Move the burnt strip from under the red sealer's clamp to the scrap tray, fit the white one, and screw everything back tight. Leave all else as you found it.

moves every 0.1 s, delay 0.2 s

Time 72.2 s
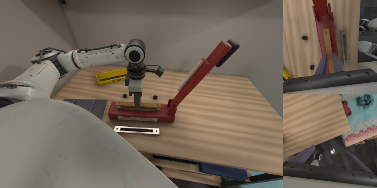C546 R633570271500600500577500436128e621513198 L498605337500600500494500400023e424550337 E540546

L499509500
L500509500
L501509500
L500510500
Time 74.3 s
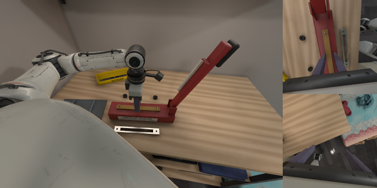C546 R633570271500600500577500436128e621513198 L498607333500600500494500400034e424551337 E540546

L498512457499499500500
L498525472e503510498
L499533487e499511496
L499530496e497509496
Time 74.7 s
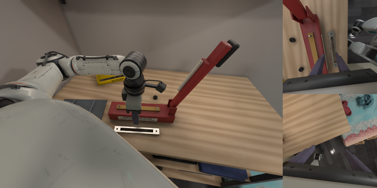C546 R633570271500600500577500436128e621513198 L497609316500600500495500400045e426555337 E540546

L500521499
L500511500
hold
hold
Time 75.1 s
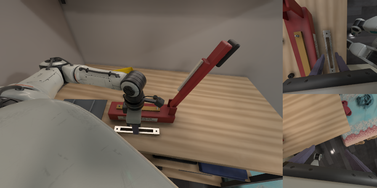C546 R633570271500600500577500436128e621513198 L497620314500600500495500400045e425558336 E540546

L500500501
hold
hold
hold
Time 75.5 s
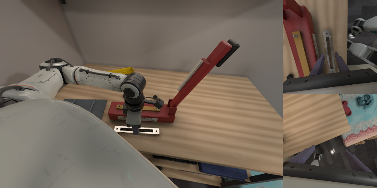C546 R633570271500600500577500436128e621513198 L497620314500600500495500400045e425558336 E540546

L500508500
L500515500
L500516500
L500512500
L499506500
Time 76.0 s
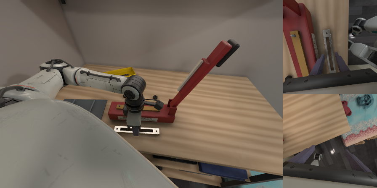C546 R633570271500600500577500436128e621513198 L497625314500600499495499400045e425559335 E540546

hold
L500500501
L500500500501500500481
L500500500
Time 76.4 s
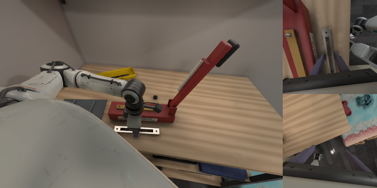C546 R633570271500600500577500436128e621513198 L497627314500600499495499400045e424560335 E540546

hold
hold
hold
hold
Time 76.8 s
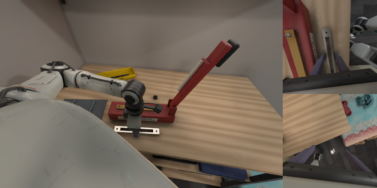C546 R633570271500600500577500436128e621513198 L497627314500600500495500400030e425560335 E540546

hold
L500500500500500500495
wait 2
L500489500
L500476500
L501462500
L501453503
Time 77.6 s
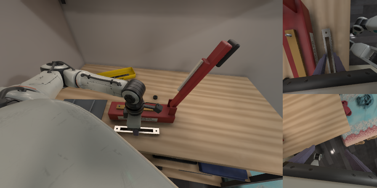C546 R633570271500600500577500436128e621513198 L497624314500600500495500400030e425558335 E540546

L501457516
L502468530
L503483541499501500500
L503495544
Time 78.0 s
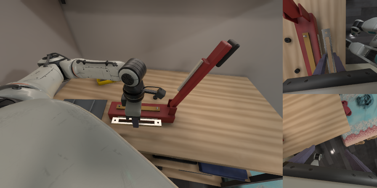C546 R633570271500600500577500436128e621513198 L497606319500600500494500400030e426552338 E540546

L502502536
L501505524
L500504512
hold
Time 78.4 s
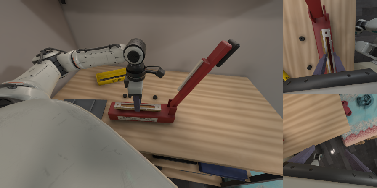C546 R633570271500600500577500436128e621513197 L498604335500600499494499400030e424551337 E540546

L500500500501500500500
hold
hold
L501502500
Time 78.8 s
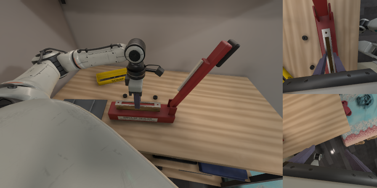C546 R633570271500600500577500436128e621513198 L498605337500600500494500400030e424551337 E540546

L501504500
L500506500
L500508500
L500509500
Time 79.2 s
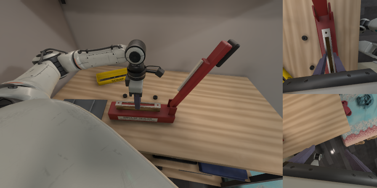C546 R633570271500600500577500436128e621513198 L498606337500600500494500400030e424551337 E540546

L500509500
L500509500
L499508500
L499505500
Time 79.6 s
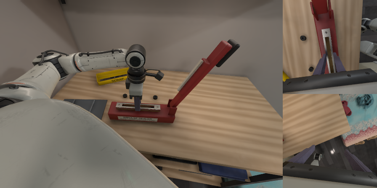C546 R633570271500600500577500436128e621513198 L498610337500600500493500400030e424552337 E540546

hold
hold
L501500500500500500511
hold
hold
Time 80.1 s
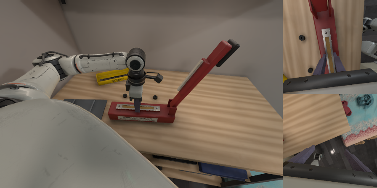C546 R633570271500600500577500436128e621513198 L498612337500600500494500400030e423553336 E540546

hold
hold
hold
hold
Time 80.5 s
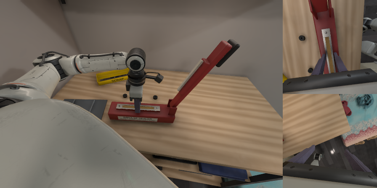C546 R633570271500600500577500436128e621513198 L498612337500600500494500400041e424553336 E540546

hold
L501487501500497500500
L504475504500491500500e505489505
L511476513500476499500e512492506
L518484521499462499500
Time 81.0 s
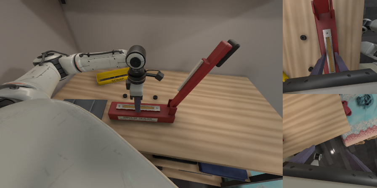C546 R633570271500600500577500436128e621513198 L499606338500600501500501400041e425551337 E540546

L520493525499455499500
L521498525500453499500
L521499525500453499500
L521500525499453499500
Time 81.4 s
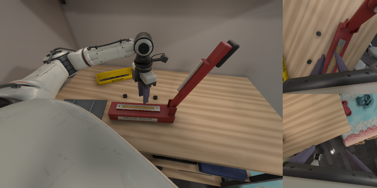C546 R633570271500600500577500436128e621513198 L507602348501600500559499419041e433552340 E540546

L521501525499453499500
L521503525499454499500
L521508525500454499500e522503502
L520515524500455499500e521504501
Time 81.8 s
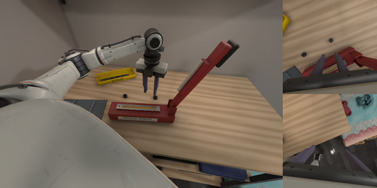C546 R633570271500600500577500436128e621513198 L516603359503600499597497477041e444554342 E540546

L516527519499464499500e516509499
L511537513500475499500
L505534507501487499500
L502523502
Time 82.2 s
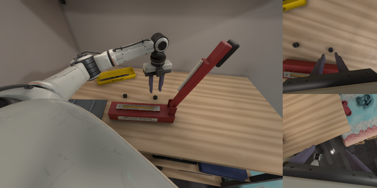C546 R633570271500600500577500436128e621513198 L523613367503600499595497531041e451557341 E540546

L500512500
L500504500500501500500
hold
hold
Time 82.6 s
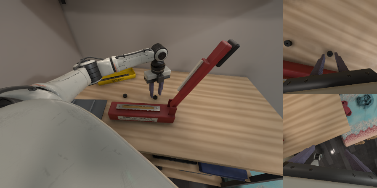C546 R633570271500600500577500436128e621513198 L524620368504600500594496534041e451560341 E540546

hold
L500500500
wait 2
L500508500
L500515500
L500516500
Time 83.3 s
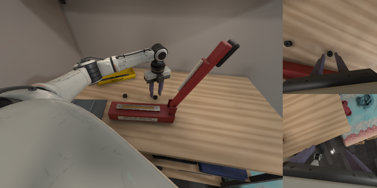C546 R633570271500600500577500436128e621513198 L524621368504600500594496534041e451561340 E540546

L501511500
L500506500
hold
hold
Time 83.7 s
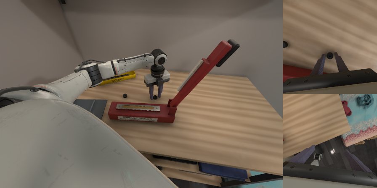C546 R633570271500600500577500436128e621513198 L524626368504600500594496534041e452563340 E540546

L500500500500500500479
hold
hold
hold
hold
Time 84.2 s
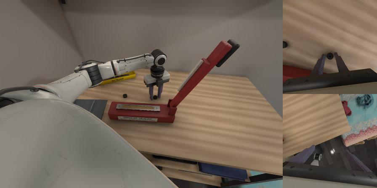C546 R633570271500600500577500436128e621513198 L524626368504600500594497534029e452563340 E540546

hold
hold
L500500500500500500492
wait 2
L500489500
L500477500
L500463500
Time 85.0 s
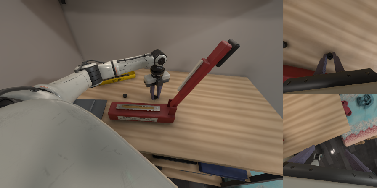C546 R633570271500600500577500436128e621513197 L524625368504600500594496534026e452562340 E540546

L500455498
L499458486
L498467472e495489503
L498482460e491494501
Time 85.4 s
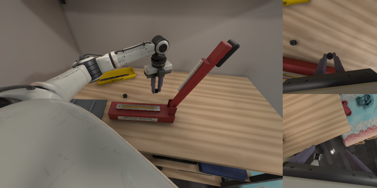C546 R633570271500600500577500436128e621513198 L524608365504600500594496534026e451557342 E540546

L497494453e489494501
L497500451e491498500
L497501454e496502499
L498504465e499504499
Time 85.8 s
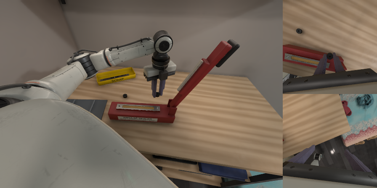C546 R633570271500600500577500436128e621513198 L523603346504600501594496534026e447554342 E540546

L498506477
L499505489
L500502497
hold
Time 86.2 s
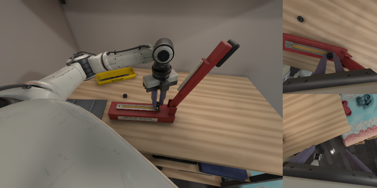C546 R633570271500600500577500436128e621513198 L522604335504600500594496534026e447556342 E540546

hold
L501502501
L501504501
L500504500
L499503499
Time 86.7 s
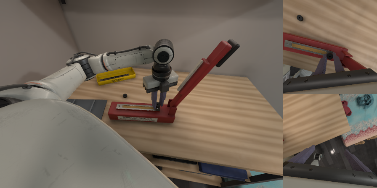C546 R633570271500600500577500436128e621513198 L522605335504600500594497534026e447556342 E540546

hold
L501500499
hold
L501500500
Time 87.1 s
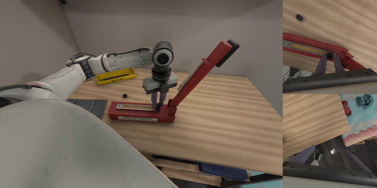C546 R633570271500600500577500436128e621513198 L522606335504600500594496534026e447556341 E540546

L501500501
L500500501
L500502500
L500503499
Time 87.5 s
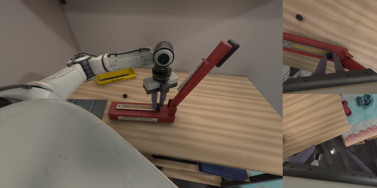C546 R633570271500600500577500436128e621513198 L522606335504600500594497534026e447556341 E540546

hold
L500501500500503499500
L500500500501522499500
L500500500501539499500
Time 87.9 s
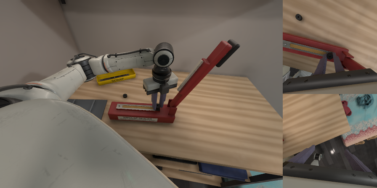C546 R633570271500600500577500436128e621513197 L522607335504600500594497533026e447557341 E540546

L500500499501530499500
hold
L500500500501502499500
hold
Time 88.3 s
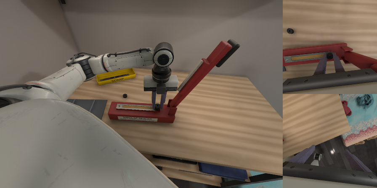C546 R633570271500600500577500436128e621513198 L522607335503600499600497494026e447556341 E540546

hold
L500500499500499499510
L500500499500499499503
hold
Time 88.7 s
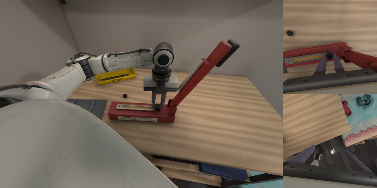C546 R633570271500600500577500436128e621513198 L522607335503600500600497494026e447556342 E540546

L499500500
L497500500
L497500493
L497500487
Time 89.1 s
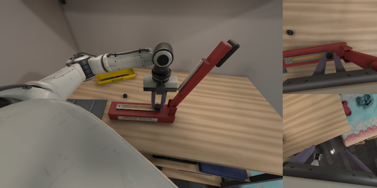C546 R633570271500600500577500436128e621513198 L522607335504600500600496494030e446556341 E540546

L500500489
L503500498
L505500515
L504500527
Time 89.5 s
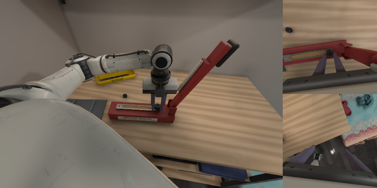C546 R633570271500600500577500436128e621513198 L522607331505600500600495494029e447557341 E540546

L500500521
L497500506
L495500486
L496500473
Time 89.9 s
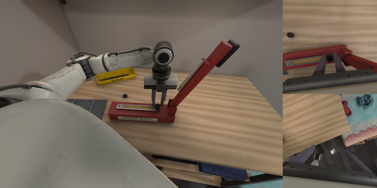C546 R633570271500600500577500436128e621513197 L522607339504600499600496495029e446556341 E540546

L499500479
L503500494500501501500
L505500514
L503500526e500493502
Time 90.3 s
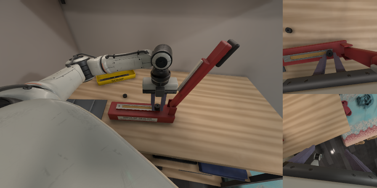C546 R633570271500600500577500436128e621513198 L522607332505600500600495494029e447557341 E540546

L501500521
L497500506
L495500486
L496500473
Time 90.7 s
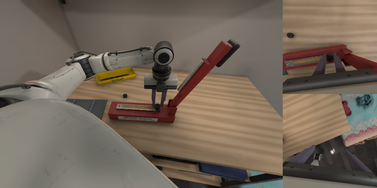C546 R633570271500600500577500436128e620513197 L522607339504600499600496494029e446555342 E540546

L499500479
L503499494
L505500514
L504500527
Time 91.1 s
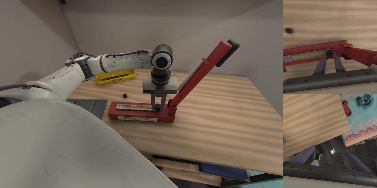C546 R633570271500600500577500436128e621513198 L522607332504600500600496494029e447556342 E540546

L501500521
L497500506
L495500486
L496500473
